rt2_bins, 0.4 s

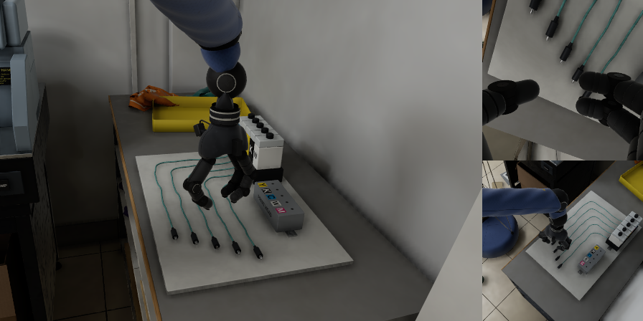R 834 45 137, -1 -5 -100, 91 40 -3, 40, tips 0 -37 162, 15 26 160, -15 26 160. Base. Camera 599 -710 620, 31 85 -44, 95 -31 7

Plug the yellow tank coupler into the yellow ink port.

0 130 131 91 126 127 78 212 128 134 128 128 126 128 128 126 128 128 128 128
